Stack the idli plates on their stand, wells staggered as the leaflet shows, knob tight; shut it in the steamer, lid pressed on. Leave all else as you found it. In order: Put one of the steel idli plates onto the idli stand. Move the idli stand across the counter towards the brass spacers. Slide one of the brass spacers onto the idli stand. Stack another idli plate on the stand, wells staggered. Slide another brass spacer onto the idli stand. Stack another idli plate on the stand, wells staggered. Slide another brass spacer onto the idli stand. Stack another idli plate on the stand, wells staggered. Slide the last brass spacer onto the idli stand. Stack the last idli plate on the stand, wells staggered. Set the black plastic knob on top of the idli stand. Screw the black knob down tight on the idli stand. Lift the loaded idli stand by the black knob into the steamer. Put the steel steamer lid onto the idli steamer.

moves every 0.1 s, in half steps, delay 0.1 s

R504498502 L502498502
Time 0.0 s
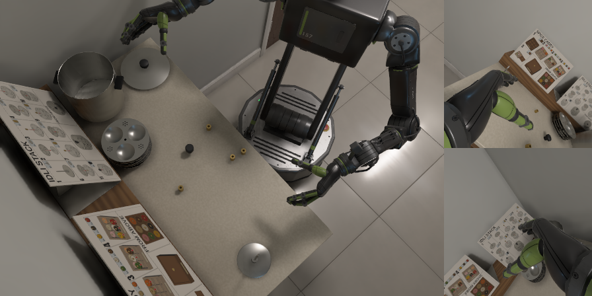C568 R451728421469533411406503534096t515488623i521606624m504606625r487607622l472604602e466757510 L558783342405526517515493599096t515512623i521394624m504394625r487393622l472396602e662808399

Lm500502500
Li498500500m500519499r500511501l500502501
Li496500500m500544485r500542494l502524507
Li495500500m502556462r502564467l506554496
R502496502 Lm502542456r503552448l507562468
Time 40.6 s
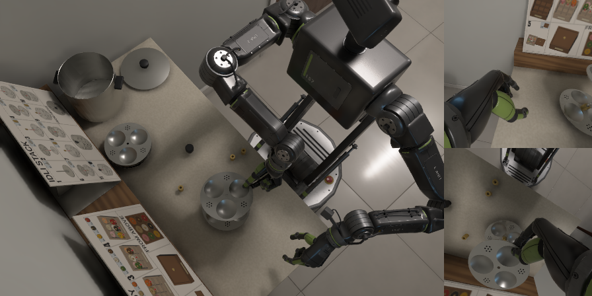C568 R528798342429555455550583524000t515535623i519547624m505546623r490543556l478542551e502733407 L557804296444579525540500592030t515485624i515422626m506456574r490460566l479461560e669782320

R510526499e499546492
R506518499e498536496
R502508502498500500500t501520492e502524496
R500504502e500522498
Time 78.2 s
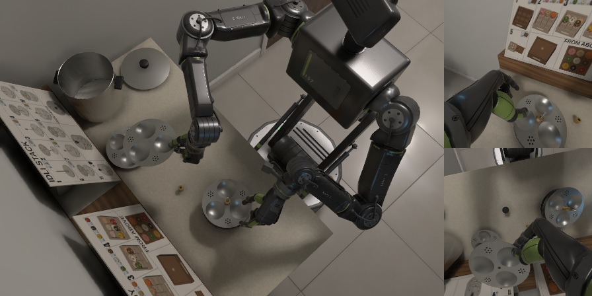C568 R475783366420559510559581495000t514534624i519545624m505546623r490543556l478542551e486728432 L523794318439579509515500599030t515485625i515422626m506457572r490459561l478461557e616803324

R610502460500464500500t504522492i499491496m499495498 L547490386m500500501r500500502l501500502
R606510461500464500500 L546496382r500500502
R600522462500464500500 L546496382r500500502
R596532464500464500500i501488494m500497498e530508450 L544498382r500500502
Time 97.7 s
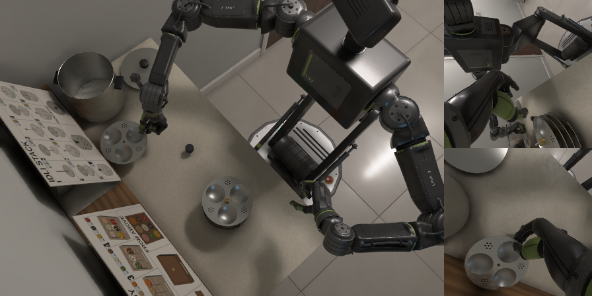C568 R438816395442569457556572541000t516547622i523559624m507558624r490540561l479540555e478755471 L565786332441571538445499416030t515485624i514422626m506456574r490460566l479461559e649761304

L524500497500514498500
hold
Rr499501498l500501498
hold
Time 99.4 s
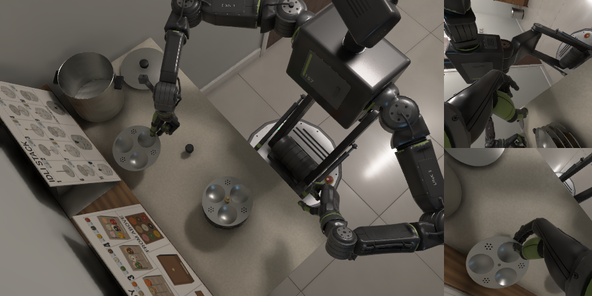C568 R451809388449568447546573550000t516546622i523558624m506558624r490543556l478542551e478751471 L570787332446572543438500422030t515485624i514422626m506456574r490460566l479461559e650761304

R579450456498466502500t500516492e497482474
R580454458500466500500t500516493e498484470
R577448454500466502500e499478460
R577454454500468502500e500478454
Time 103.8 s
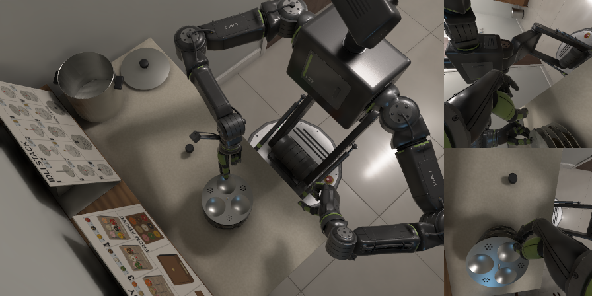C568 R511802350509567426493575566000t515546623i523558624m507558625r490543556l478542551e482750437 L570787332446572543438500422030t515485624i514422626m506456574r490460566l479461559e650761304

hold
hold
hold
R502500504
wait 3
R500496502t500507497i500497499m499495498 Lt500502500i500498500
Rt500501500i500499500m500499500
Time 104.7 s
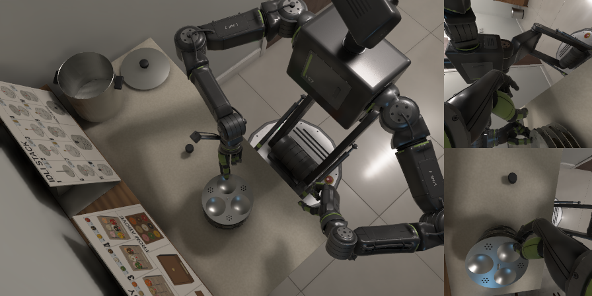C568 R511802350509567426493575566000t515546623i523558624m507558624r490543556l478542551e482750437 L570787332446572543438500422030t515485624i514422626m506456574r490460566l479461559e650761304

R500496502t500498500i500502500m500502500
R500496502t500496500i500504500m501504500
R500494504t499485500i500511500m500510500r500499502l500499501
R501494506t499483501i500511501m500510500r500498506l501497503
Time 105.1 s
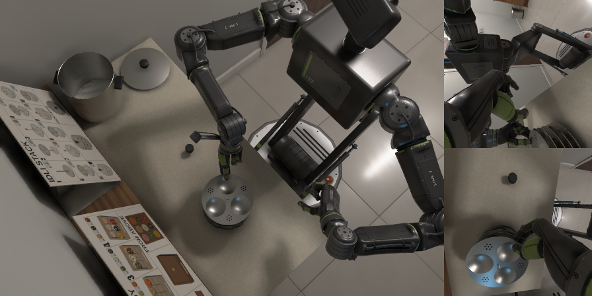C568 R511802350509566426493575566002t516544623i523560624m507560625r490543556l478542551e482750437 L570787332446572543438500422033t515486624i514420626m506456574r490460566l479461559e650761304

R499494510i500506501m499507500r500499504l500498505
R498490514i500498501r500497504
R498486518m499498500r500499505l500500502
R497482523l501500502 L497496504500498500500
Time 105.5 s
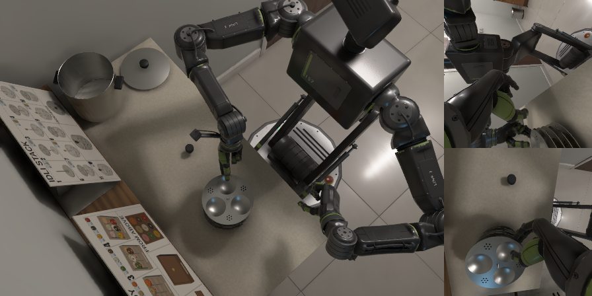C568 R511801352509566426493575566027t515528624i523569625m506569625r490541560l478539555e481749439 L570787332446572543438500422033t515487624i514420626m506456574r490460566l479461559e650761304

R498478531i500499500 L478488517503486494500
R492470537500496502500r500500502 L455480532505474487500
R467452546500476518500r500500501l500500502 L427482549506460481500
R440438556500454534500 L407490562505450477500e442500489
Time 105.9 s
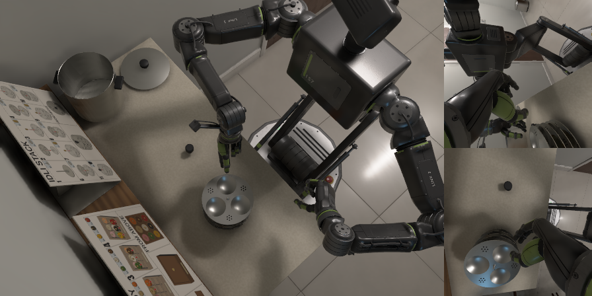C568 R510796358509567426492575566025t515527624i523566625m506567625r490540565l479539557e480747444 L565785335445574539446504416033t515487624i514420626m506456574r490460566l479461559e648761303

R422456568501446540500l500500502 L399494567507448475500
R411484579503448542500e494484603 L397496567507446475500
R407496584503448542500e502494615 L397496567507446475500
R407496582501448540500e511506622 L397496567507446477500
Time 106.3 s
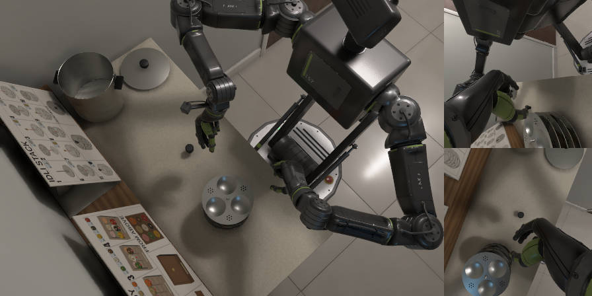C568 R496788370515570430453568557025t515527624i523566625m506567625r490540566l479539559e478741463 L546784346447582524478514403033t515487624i514420626m506456574r490460566l479461559e633761301

R407498582501448540500e521514622 L397496567507446477500
R407500582501448542500e532514617 L397494565507446477500
R409500580501446542500 L395496565507446477500
R411498579501446540500 L395496565507446475500
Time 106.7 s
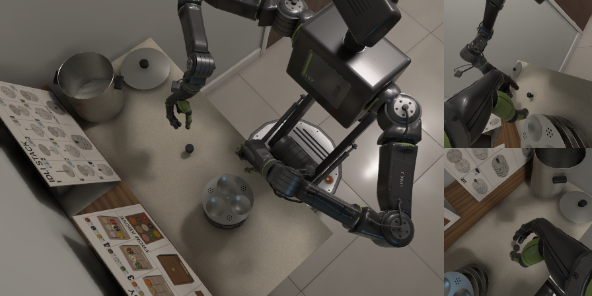C568 R472788390517576438413542527025t515527624i523566625m506567625r490540566l479539559e482743490 L521784361459591507527519406033t515487624i514420626m506456574r490460566l479461559e611756302

R409496582501448540500 L397494563507446475500
R413498577499450540500 L399500561507446477500
R429496563500460534500 L406514554505448477500
R451496544499472526500 L417530546504450479500e410474571
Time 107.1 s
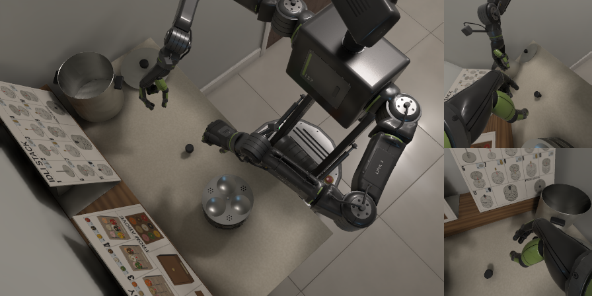C568 R451788408516582445401512490025t515527624i523566625m506567625r490540566l479539559e493747510 L498784375477597499565515426033t515487624i514420626m506456574r490460566l479461559e585746312

R476496519500484514500 L436558534504456481500
L453582526504460483500
R504496498 L464602518504462483500
L470608516502466486500
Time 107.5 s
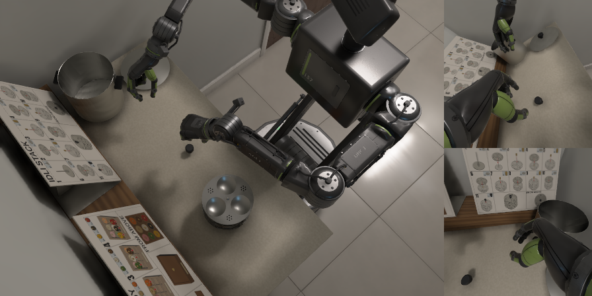C568 R444788414513584447403500477025t515527624i523566625m506567625r490540566l479539559e497747514 L483796384493600497588505452033t515487624i514420626m506456574r490460566l479461559e569746326

L479592513501474490500e469560546
L487566508501482492500e484562534
L494534503502490496500e492544521
L502510500500496500500e497518508
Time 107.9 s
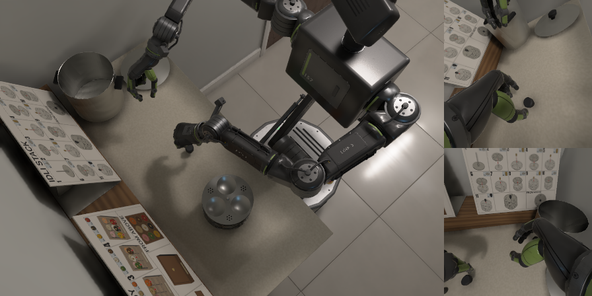C568 R444788414513584447403500477025t515527624i523566625m506567625r490540566l479539559e497747514 L478815387503600499596497471033t515487624i514420626m506456574r490460566l479461559e563758336

Le498498502
hold
hold
hold
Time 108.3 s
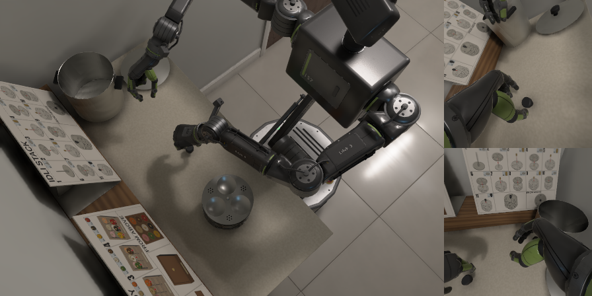C568 R444788414513584447403500477025t515527624i523566625m506567625r490540566l479539559e497747514 L478817387503600499596497472033t515487624i514420626m506456574r490460566l479461559e563760336

L502498500
R504498498
R505498495
hold
hold
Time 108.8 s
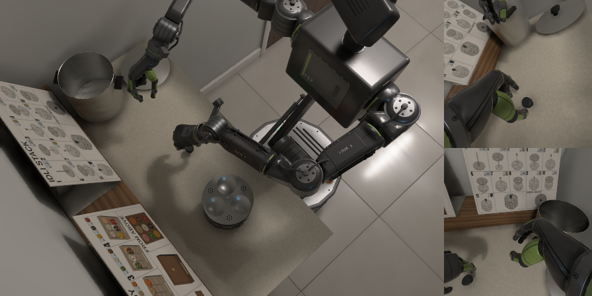C568 R444788414513584447403500477025t515527624i523566625m506567625r490540566l479539559e497747514 L478817387503600499596497472033t515487624i514420626m506456574r490460566l479461559e563760336

R504496500
hold
L502508498
L501528494
L503540492e503540508
L503536496e505544509
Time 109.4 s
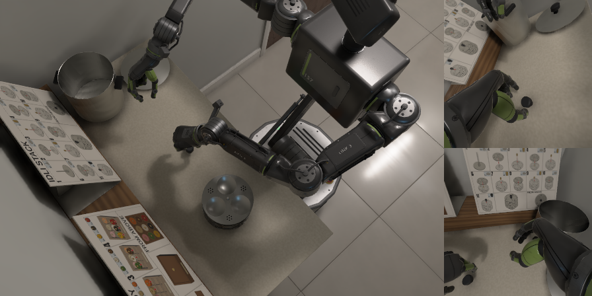C568 R444788414513584447403500477025t515527624i523566625m506567625r490540566l479539559e497747514 L478820386503600499596497472033t515487624i514420626m506456574r490460566l479461559e563762336

L504526498e501530510
L502510500
hold
hold
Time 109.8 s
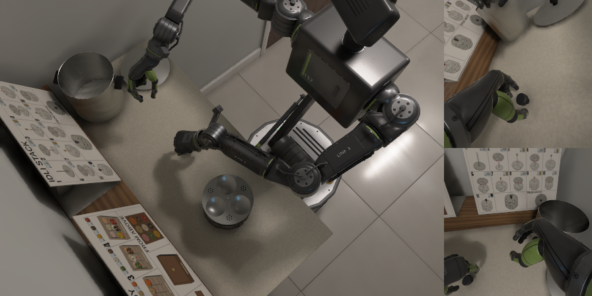C568 R444788413513584447403500477025t515527624i523566625m506567625r490540566l479539559e497747514 L478826386503600500596497472033t515487624i514420626m506456574r490460566l479461559e564768337

hold
hold
hold
L504496498
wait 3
L504504500t500489500i500511500
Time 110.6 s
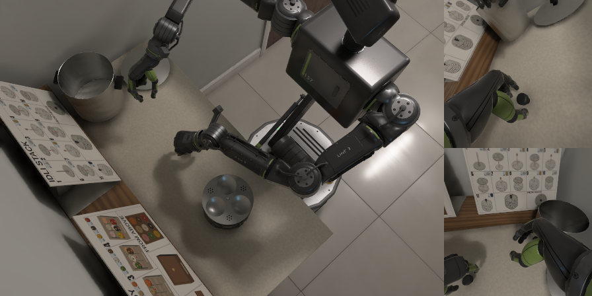C568 R444788414513584447403500477025t515527624i523566625m506567625r490540566l479539559e497747514 L478826386503600499596497472033t515487624i514420626m506456574r490460566l479461559e564768337

L504508500498500500500t500487500i500513500
Lt500488500i500513500
Lt500496500
Lt500497500
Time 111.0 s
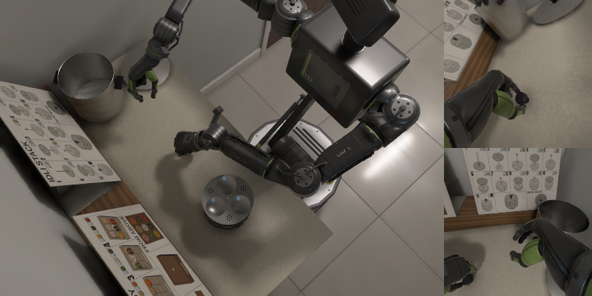C568 R444788414513584447403500477025t515527624i523566625m506567625r490540566l479539559e497747514 L478827385503600499596497472016t515475624i515432626m507456574r490460566l479461559e564768337

Lt501491498i502512497m500500499r500500499
Lt502482494i503520493m500500497r500500497l500500497
Lt502484495i503518494l501500497
Lt501484496i503517495m500500497r500500497
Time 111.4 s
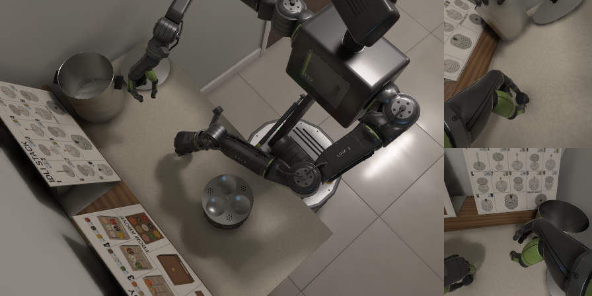C568 R444788414513584447403500477025t515527624i523566625m506567625r490540566l479539559e497747514 L478827385503600499596497472013t515474624i515435625m507456572r490460564l479461558e564768337

Lt501483496m500500497r500500497l501499497
Lt501481495i503518494m500500497
Lm500500497r500500497
Lt501483496i502518495m500500497r500500497l500500498
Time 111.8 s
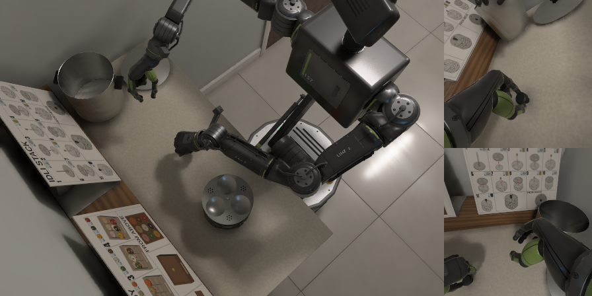C568 R444788414513584447403500477025t515527624i523566625m506567625r490540566l479539559e497747514 L478827385503600499596497472013t515474624i515435625m507456569r490460561l479460554e564768337

Lt502484496i503517495m500500497l500500498
L504492500500498500500i503516495m500500497r500499497
L504466500500488500500t501486497i502515496m500500497l500499499
L505438493500472500500t501488497i501513496m500499498l500499499
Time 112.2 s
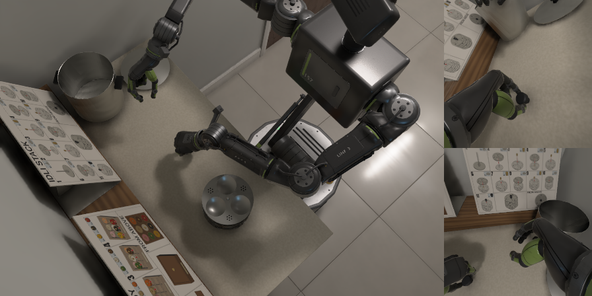C568 R444788414513584447403500477025t515527624i523566625m506567625r490540566l479539559e497747514 L478826385503600499597496474014t515475624i516435626m507456565r491459558l479460552e564768337

L519420474500448498500i501512497m500499498r499499499
L533414454500426498500t501489498l500499499
L537414443500414498500t501490498i502511497r499499499e504448481
L539418441500410498500i502510497r500498499e495448495
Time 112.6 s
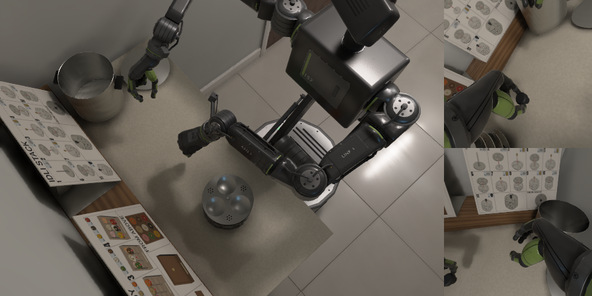C568 R444788414513584447403500477025t515527624i523566625m506567625r490540566l479539559e497747514 L482809379503600501598497518015t515475624i515435626m507455563r490458557l478459551e565760333

L539422443500408498500t501491498i501509497e491452505
L538428445500408498500t501492498i501508498m500500501r500499500
L540434445498410496500t501489498i501510498e486458516
L543446440500414496500t501486497i502513497e493438511
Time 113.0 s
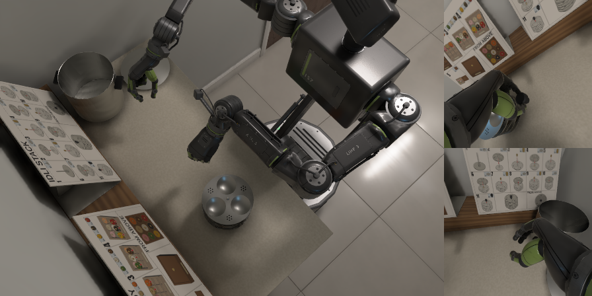C568 R444788414513584447403500477025t515527624i523566625m506567625r490540566l479539559e497748514 L490793366501600503564497577015t515475624i515435626m507455563r490457556l478458551e564750332

L551464425500418496500t501484496i502515495e509424495
L564484410500422496500t501488497i502514496e526424481
L571496401500428498500t501490498i502511497m500500499e535430474
L570506399500432498500t500491498e537452471
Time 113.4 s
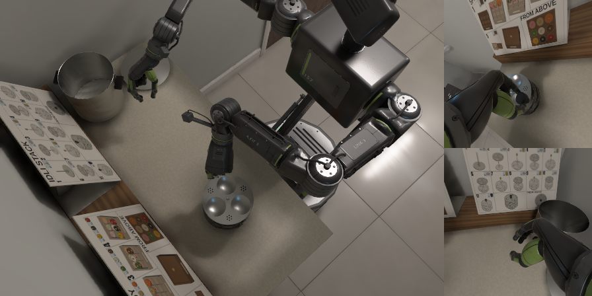C568 R444788414513584447403500477025t515527624i523566625m506567625r490540566l479539559e497747514 L499787352500600503516497599014t515474624i515435626m507455563r490457556l478458551e567736330

L558508416500444498500e529474476
L543506442500460498500i501510497e519480488
L525502471500478498500e510484497
L509498491
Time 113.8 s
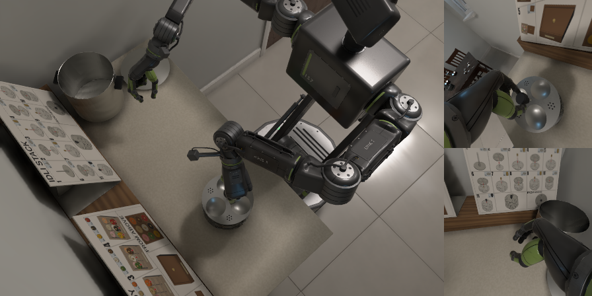C568 R444788413513584447403500477025t515527624i523566625m506567625r490540566l479539559e497747514 L512788333498600503472497596015t515475624i515435626m507455562r490457556l478458551e574728324

Lt501488497i502511497
Lt501487497i502513497
Lt501486496i502514496
Lt501486497
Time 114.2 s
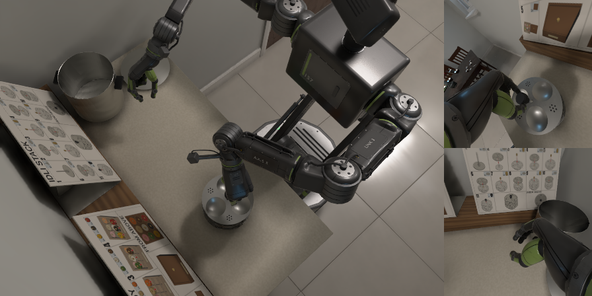C568 R444788414513584447403500477025t515527624i523566625m506567625r490540566l479539559e497747514 L512788333499600503471497596014t515475624i515435626m507455562r490457556l478458551e575727324

L504500500t501488497i502513496
hold
L504500500t501489498i502512497
hold
Lt501487497i502513496
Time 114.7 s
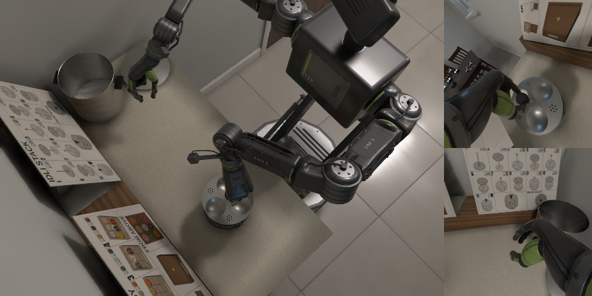C568 R444788414513584447403500477025t515527624i523566625m506567625r490540566l479539559e497747514 L512789333499600503471497596015t515475624i515435626m507455562r490457556l478458551e575727324

Lt501488497i502512496
L500500500t500490498i501510497
L496506502
L496508502t501486497i502513497
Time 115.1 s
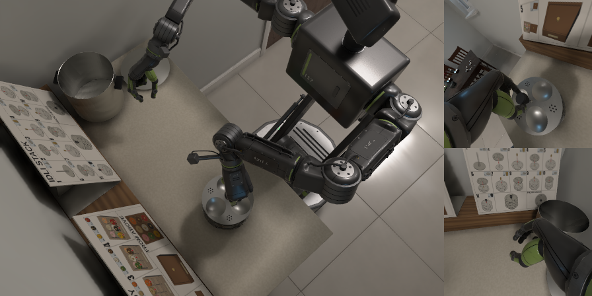C568 R444788413513584447403500477025t515527624i523566625m506567625r490540566l479539559e497747514 L512789333499600503471497596015t515475624i515435625m507455562r490457556l478458551e575727324

L500506500t501485496i502514496
L502504500
L504504500t501488497i502513496
L504506500t501489498i502512497
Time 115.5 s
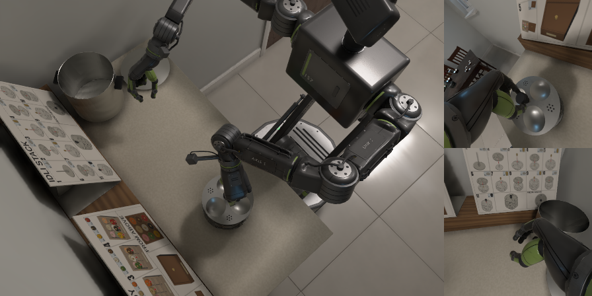C568 R444788414513584447403500477025t515527624i523566625m506567625r490540566l479539559e497747514 L511791333499600503471497596014t515474624i515435626m507455562r490457556l478458551e574728325

L504508500t501490498
L502508500i502511497
L502506500
L504504500t500490498i501510498
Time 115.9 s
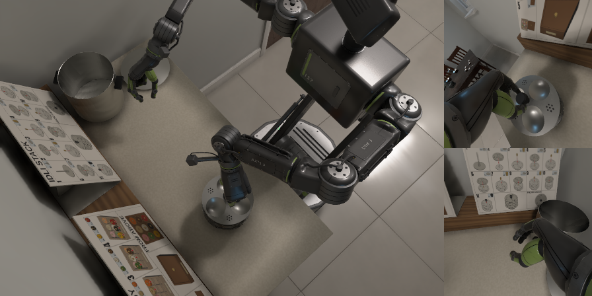C568 R444788413513584447403500477025t515527624i523566625m506567625r490540566l479539559e497747514 L511793333499600503471497596015t515475624i515435626m507455562r490457556l478458551e573730325

Lt501491498
Li501509498
Lt500492498m500500501
Lt500494499i501507498m500500502r500501501l500500501
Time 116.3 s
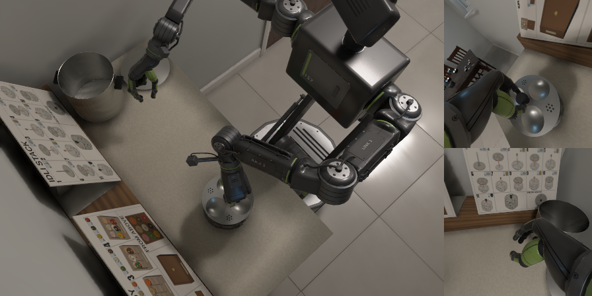C568 R444788413513584447403500477025t515527624i523566625m506567625r490540566l479539559e497747514 L511793333499600503471497596015t515475624i515435626m507455562r490457556l478458551e573730325

Lt500496499i501505498m499500503r500501502l500501502
Lm499501504r500501503l501501503
L502502502t501492498i501507498
L502508502500508500500t501488497i501511497
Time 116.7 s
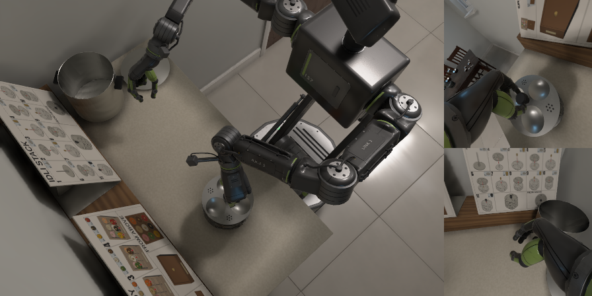C568 R444788414513584447403500477025t515527624i523566625m506567625r490540566l479539559e497747514 L511793333499600503471497596015t515476624i515435625m506456565r490458558l478459553e573730325

L502506500502550500500t502481495i503518495m500499500r500500499l500500499
L500500496502594502500t502476493i504524492m500499498e553484457
L500498496500614504500r500499498l500499498
L498498498500618504500t502477493i504522492m500499498r500499498e576494448
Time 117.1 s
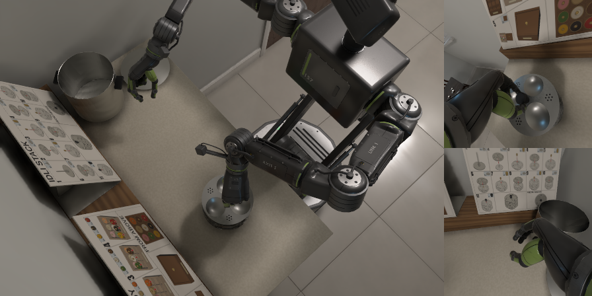C568 R444788414513584447403500477025t515527624i523566625m506567625r490540566l479539559e497747514 L511795333501600504519496598014t515475624i515436625m506456565r490458558l478459553e579729320

L498498500500618502500t502480494i503519493m500499498
L498498502500616502500t501482495i502516495l500500499e575512457
L497496504502604504500t501484496i501515496r500500499e559506471
L498496504502590504500t501485496i502514496
